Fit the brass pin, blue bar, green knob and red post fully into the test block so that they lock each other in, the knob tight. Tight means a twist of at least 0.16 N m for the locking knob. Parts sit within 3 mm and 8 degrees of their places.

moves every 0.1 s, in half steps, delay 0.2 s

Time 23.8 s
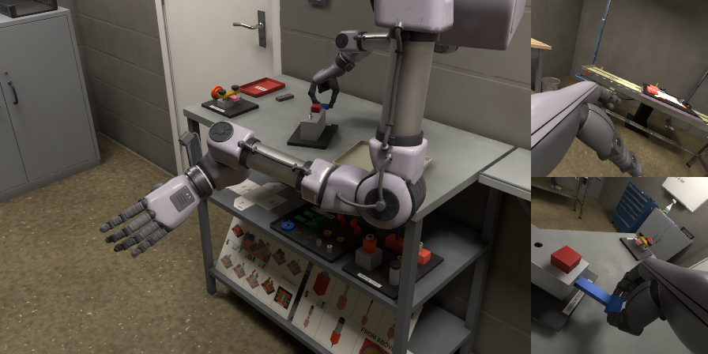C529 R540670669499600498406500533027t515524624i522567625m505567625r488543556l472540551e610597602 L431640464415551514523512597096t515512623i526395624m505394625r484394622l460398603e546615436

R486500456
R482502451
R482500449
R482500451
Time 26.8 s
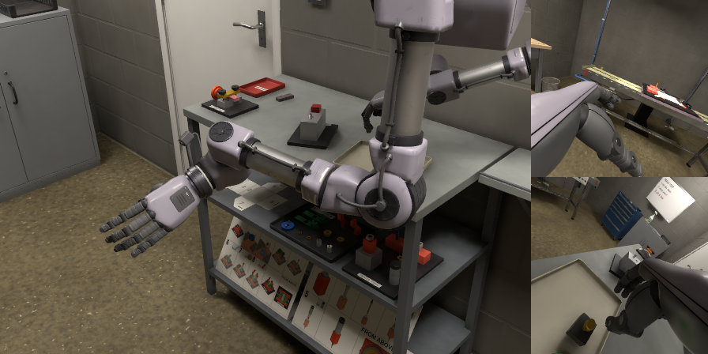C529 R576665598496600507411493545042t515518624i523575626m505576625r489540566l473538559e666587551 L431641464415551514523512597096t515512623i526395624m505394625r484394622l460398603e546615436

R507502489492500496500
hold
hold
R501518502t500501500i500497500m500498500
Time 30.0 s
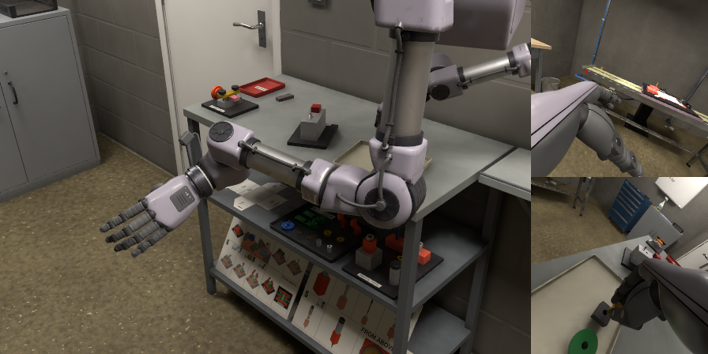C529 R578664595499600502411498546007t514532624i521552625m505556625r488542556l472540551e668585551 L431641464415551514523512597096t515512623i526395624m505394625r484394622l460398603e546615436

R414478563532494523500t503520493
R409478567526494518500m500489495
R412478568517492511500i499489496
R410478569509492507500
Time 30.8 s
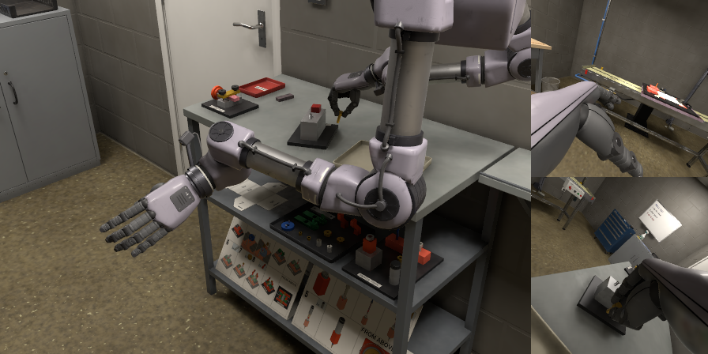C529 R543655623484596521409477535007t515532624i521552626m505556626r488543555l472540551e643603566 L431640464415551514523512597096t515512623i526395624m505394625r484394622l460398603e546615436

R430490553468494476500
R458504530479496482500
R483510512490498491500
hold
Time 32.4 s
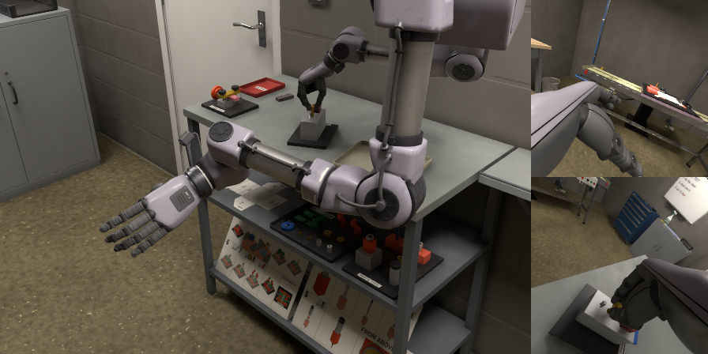C529 R528658633499600503406499533007t515532624i521552626m505556626r488543555l472540551e619608580 L431640464415551514523512597096t515512623i526395624m505394625r484394622l460398603e546615436

R500512500
R500512500
R500512500
R500510500
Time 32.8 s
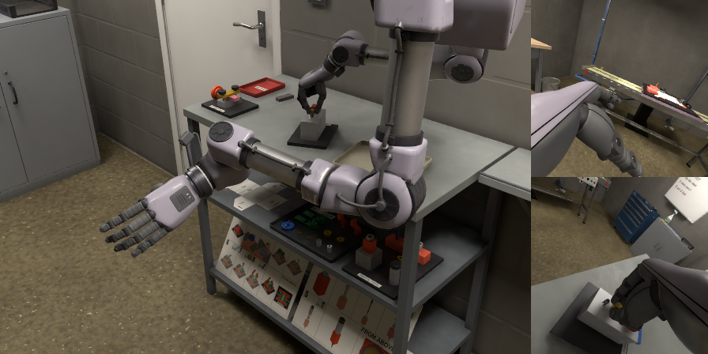C529 R528660633499600503406498533007t515532624i521552626m505556626r488543555l472540551e618609579 L431640464415551514523512597096t515512623i526395624m505394625r484394622l460398603e546615436

R500510500
R500512500
R500510500
R500500500
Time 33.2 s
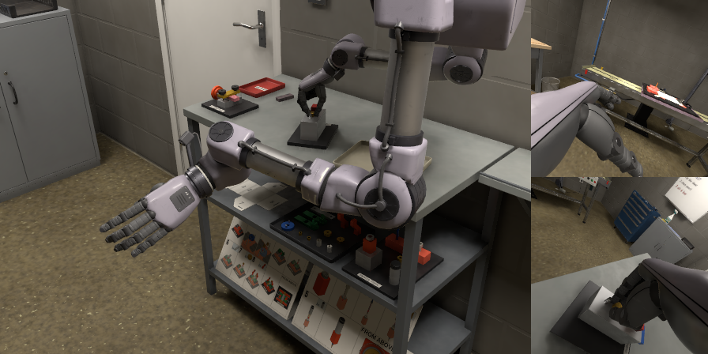C529 R528662633499600503406498533007t515532624i521552625m505556626r488543555l472540551e617609578 L431640464415551514523512597096t515512623i526395624m505394625r484394622l460398603e546615436

hold
hold
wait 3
Rt502517495i499491497m500491495
R500498500t501507498i500496499m500496498
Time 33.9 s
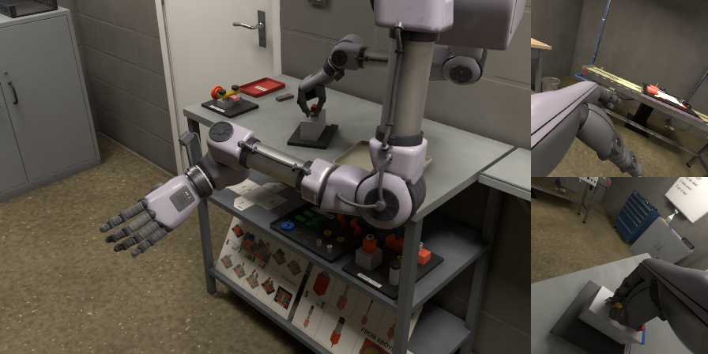C529 R528662633499600503406498533007t515532624i521552626m505556626r488543555l472540551e617609578 L431640464415551514523512597096t515512623i526395624m505394625r484394622l460398603e546615436

R500496500t500499500i500500499m500501500
R500492500i500501500
R500484500m500501500
R505474496503500501500t500500499i500501500
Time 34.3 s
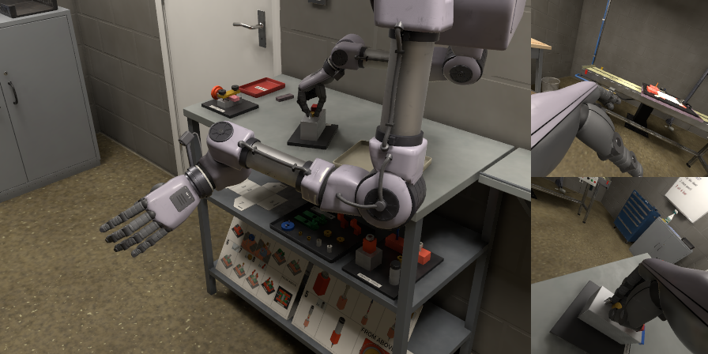C529 R528661633499600503406498533011t515530624i521554626m505557626r488543555l472540551e617609579 L431640464415551514523512597096t515512623i526395624m505394625r484394622l460398603e546615436

R525466482509494507500t500498500i500502500m500502500
R550470463517486513500t500494500i501507499m500507499r500499502l500499502
R580494439525478516500t500492500i501514499m500511498r500499505l500499504
R600520423530472517500t500491500i501515500m500509497r500499505l501498505
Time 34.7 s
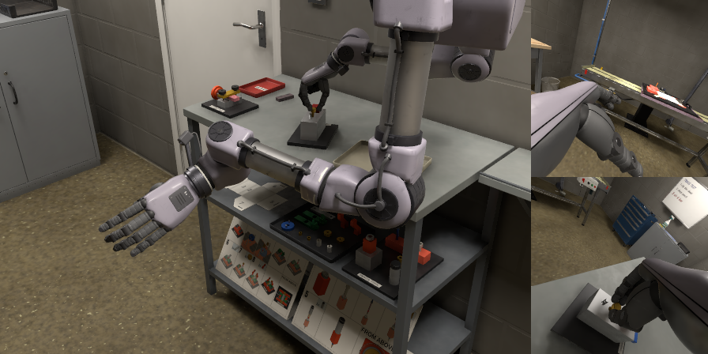C529 R532655630494599509404492528018t515528624i521557626m505564627r488542556l472540551e628606578 L430640464415551514523512597096t515512623i526395624m505394625r484394622l460398603e546615436

R606530417526470512500t500490500i501514500m500510500r500499506l500499505
R601530421520470503500t500490500i501511500m500509501r500499505l500499504
R602530423513470495500t500489500i501510500m500509501r500499504l500500503
R602532423505472490500i501508500m500507500
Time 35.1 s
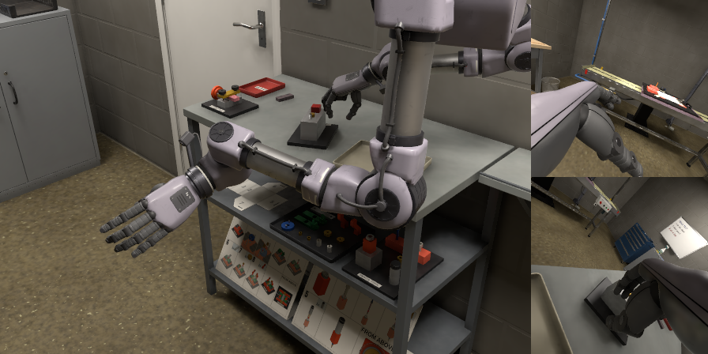C529 R555660613483595526402481503047t515514624i523576625m505577625r489540564l473538558e653596567 L431640464415551514523512596096t515512623i526395624m505394625r484394622l460398603e546615436

R602530425496472484500t500497500r500500501
R599528428489472483500i500502500r500500501
R600528430480470480500t500502500
R596530431470470477500
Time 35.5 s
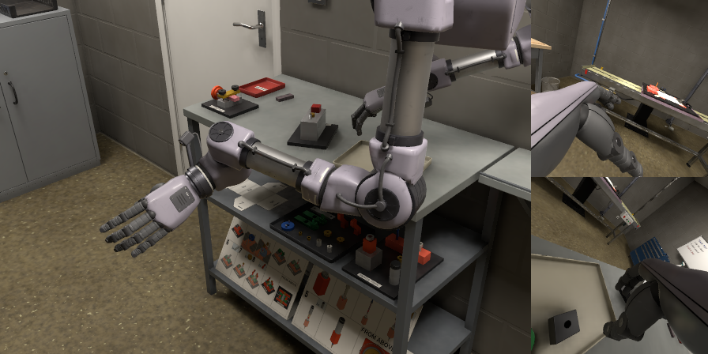C529 R573665599487597522401490486058t515509624i524582625m505582625r489540566l473538559e668582565 L430640464415551514523512596096t515512623i526395624m505394625r484394622l460398603e546615436

R578522444469474479500
R556516461475482484500
R532510478484490491500
R512504491
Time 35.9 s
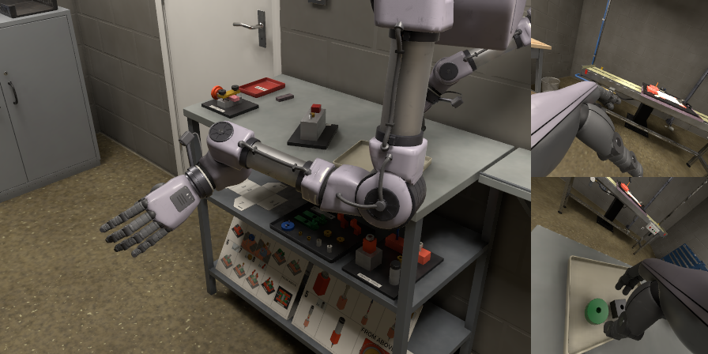C529 R590670587498600503405499470056t515511624i524582625m505582625r489540566l473538559e672570576 L431640464415551514523512597096t515512623i526395624m505394625r484394622l460398603e546615436

hold
R498500501499500498500
hold
hold
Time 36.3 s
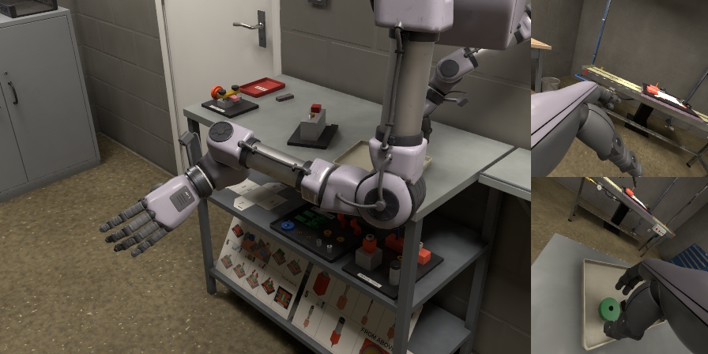C529 R591671586500600500405500468056t515511624i524582625m505582625r489540566l473538559e672569577 L431640464415551514523512597096t515512623i526395624m505394625r484394622l460398603e546615436

R501516502t500502500i500498500m500498500
R499530503t500505500i500495500m500495500
R498532501
R500524500t500505500i500495500m500495500
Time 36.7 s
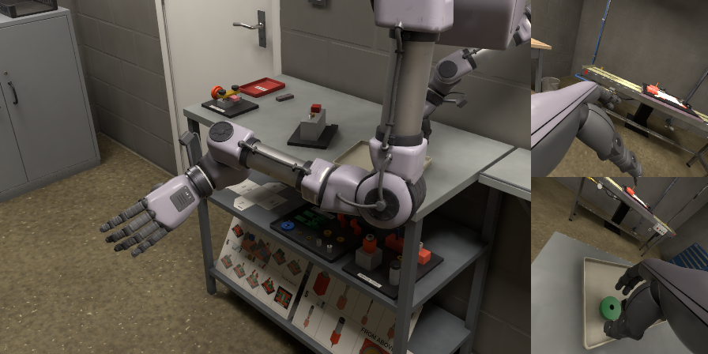C529 R591674586500600500405500469052t515513624i524580625m505580625r489540566l473538559e671573575 L431640464415551514523512597096t515512623i526395624m505394625r484394622l460398603e546615436

Rt500504500i500495500m500495500
Rt500504500i500495500m500495500
R500500500t500504500i500495500m500495500
Rt500504500i500495500m500495500
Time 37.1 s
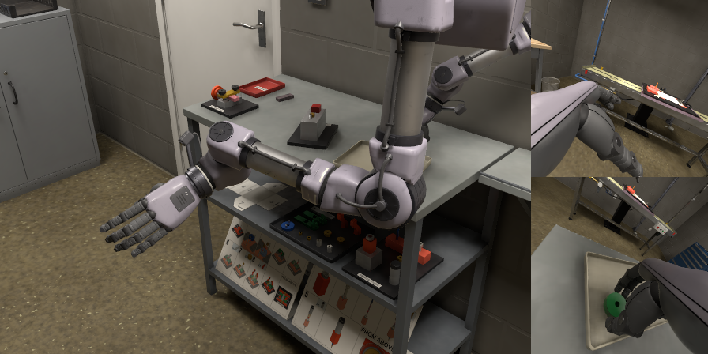C529 R591677586500600500405500469040t515518624i523574625m505574625r489540566l473538559e670576573 L431640464415551514523512597096t515512623i526395624m505394625r484394622l460398603e546615436

Rt500499500i500495500m500498500
Rt501506499i500498499m500498499
Rt502518496i500494498m500494497r500500497l500500498
Rt503528492i499489497m500489496
Rt502528492i499487497m500487496r500500497l500500497
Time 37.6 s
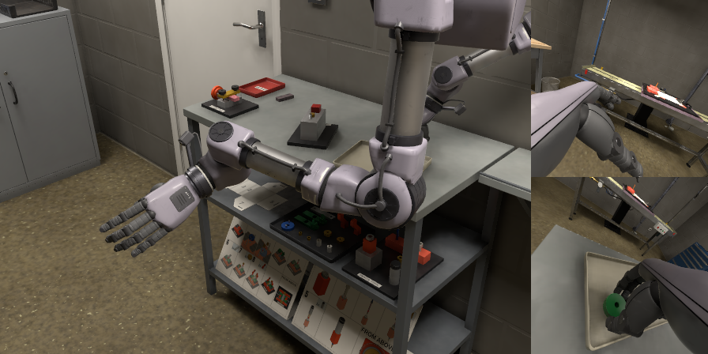C529 R591677586500600500405500468036t515520624i523571625m505571625r489540565l473538559e670576573 L431640464415551514523512597096t515512623i526395624m505394625r484394622l460398603e546615436

Ri499486497m500486496r500500497
R500498500l500500498
R500488500t503527492m500486495r500500497l500500498
R495474504501498502500r500501497l500500498
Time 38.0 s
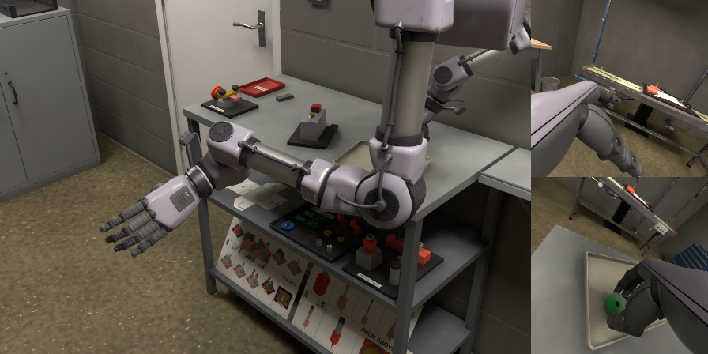C529 R591677586500600500405500469034t514522624i523570625m505571625r489540562l473538556e670576573 L431640464415551514523512597096t515512623i526395624m505394625r484394622l460398603e546615436

R473458518510488505500
R446450534520478510500r500501497l500501498
R422454549528468513500
R407464561533462514500
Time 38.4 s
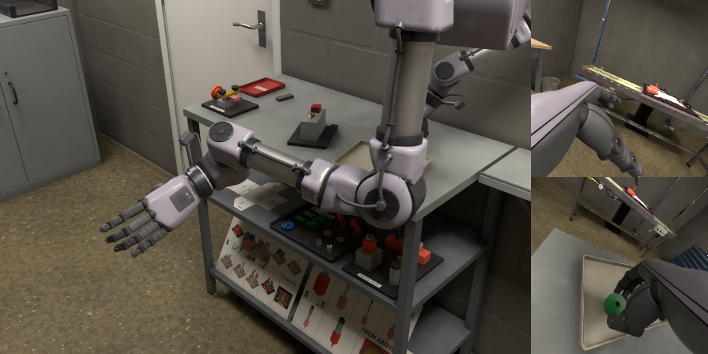C529 R588671588498600505407500463034t514522624i523570625m505571625r488541558l473538554e670572579 L431641464415551514523512597096t515512623i526395624m505394625r484394622l460398603e546615436

R399468567529460511500r500501499l500501498
R399470567522460507500
R399470568513460502500
R397468574509460497500
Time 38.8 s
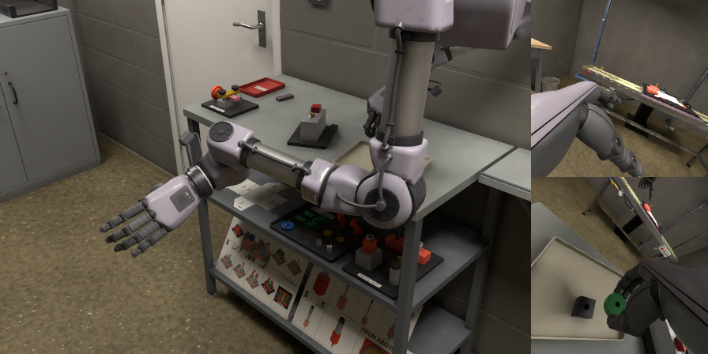C529 R568663601486596523420502440034t514522624i523570625m505571625r488542556l472539551e660580587 L431640464415551514523512597096t515512623i526395624m505394625r484394622l460398603e546615436

R394468572500460489500
R394468572492460484500
R398470571481462477500
R407474568475466473500
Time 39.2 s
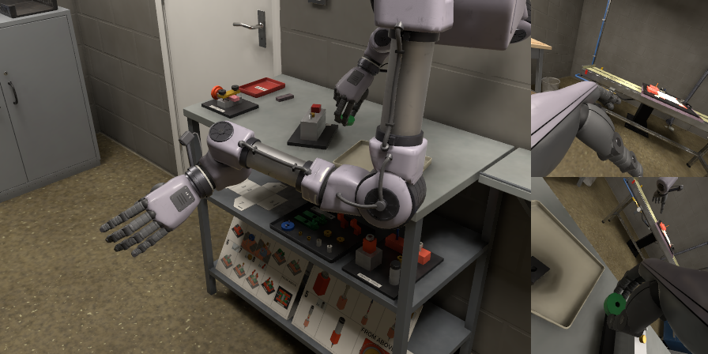C529 R544656618484597520444508418034t514522624i523570625m505571625r488542556l472540551e634595594 L431641464415551513523513597096t515512623i526395624m505394625r484394622l460398603e546615436

R422484554473470473500
R443498536480478480500
R468508518487488488500
R489508506495496493500
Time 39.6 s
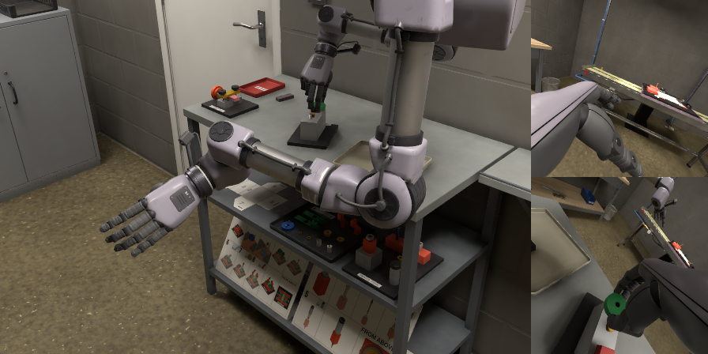C529 R528652629496600501464500407034t514522624i523570625m505571625r488542556l472540551e595600599 L430640464415551513523512597096t515512623i526395624m505394625r484394622l460398603e546615436

hold
hold
hold
R502502499
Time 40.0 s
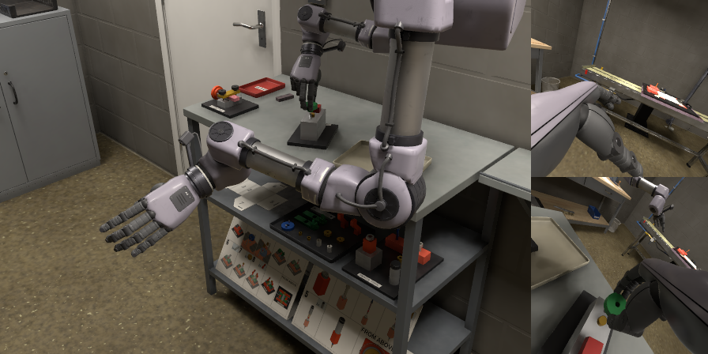C529 R527653630499600499466499406034t514522624i523570625m505571625r488542556l472540551e589599599 L431640464415551514523512597096t515512623i526395624m505394625r484394622l460398603e546615436

R502506499
R502508499
R502510499
R502512499
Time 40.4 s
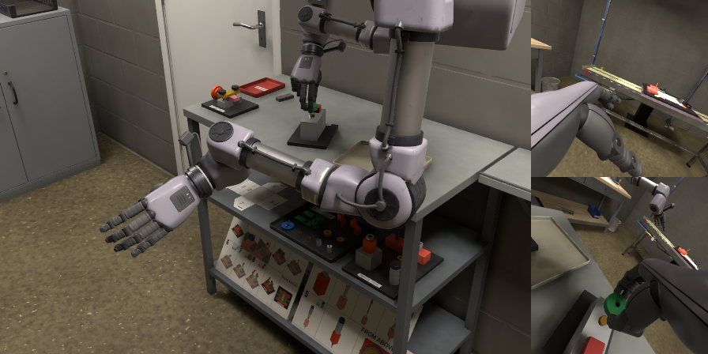C529 R527655629499600499466499406034t514522624i523570625m505571625r488542556l472540551e589599598 L431640464415551514523512597096t515512623i526395624m505394625r484394622l460398603e546615436

R500512500
R500512500t504527492r500501500l500501500
R500512500
R500512500
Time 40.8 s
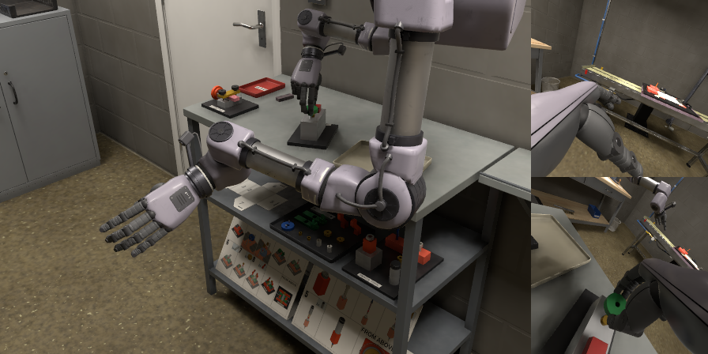C529 R527657629499600499466499406034t514522624i523570625m505571625r488543556l472540551e589599598 L430640464415551514523512597096t515512623i526395624m505394625r484394622l460398603e546615436

R500510500
R502506499
R500500500
R502500499
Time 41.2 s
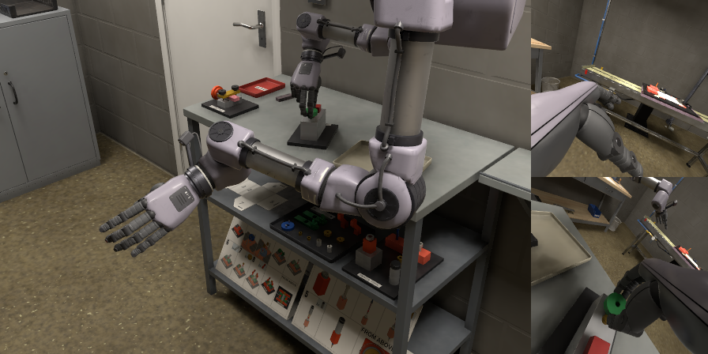C529 R527658629499600499466499406034t515522624i523570625m505571625r488543556l472540551e588599597 L430640464415551514523512597096t515512623i526395624m505394625r484394622l460398603e546615436

hold
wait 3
R503500501500506500500
R503500501501532497500t503523494i499489497m500489496
R503502501501566497500t503519496i499490498m500490497
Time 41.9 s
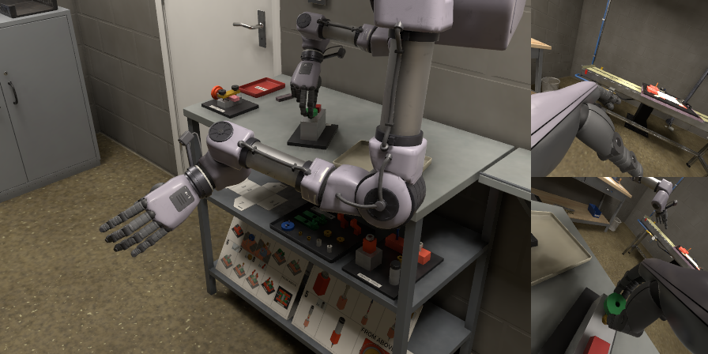C529 R527658629499600499462499407034t515522624i523570625m505571625r488543556l472540551e588599597 L430640464415551514523512597096t515512623i526395624m505394625r484394622l460398603e546615436

R503502501502596499500t503516496i499492498m500491497
R503502501502614499500t503515497m500492498
R504502501500620500500t502513498
R504502501501624502500t501516497i499490498m500490497
